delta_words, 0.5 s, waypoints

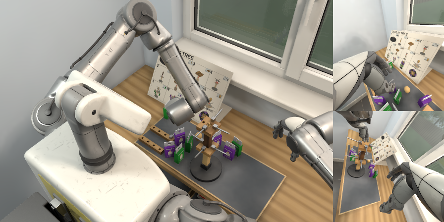R 345 839 634, 0 100 0, -18 0 98, 82, tips 11 2 134, 26 99 135, 7 100 135, -11 43 71. L 34 948 887, 34 91 25, 52 4 -85, 31, tips 15 -27 134, 25 -74 136, 7 -75 135, -11 -43 71. Base. Camera 1192, -3 72 69, 100 5 0

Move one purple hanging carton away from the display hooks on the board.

R right 0t500499500i500500500m500500500r500500500 L left 29 down 131 away 39 tipnear 4 cw 7 tipleft 3 open 1t500500500i500500500m501500500r500500500 B500500500
